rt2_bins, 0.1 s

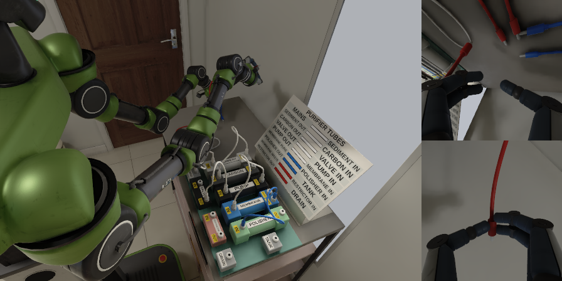R 756 358 1253, 69 69 -22, -39 61 69, 6, tips 0 -11 126, 12 11 130, -12 12 131. L 653 494 961, 20 -57 -79, 67 67 -32, 26, tips 0 22 129, 12 -21 131, -12 -21 130. Base. Camera 199 -462 1757, 28 66 -70, 92 -39 1

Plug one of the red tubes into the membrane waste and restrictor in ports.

0 128 128 128 128 128 128 255 128 128 128 128 128 128 128 128 128 136 129 128 128 128 128 202 128 128 128 128 128 128 128 128 129 128 128 128
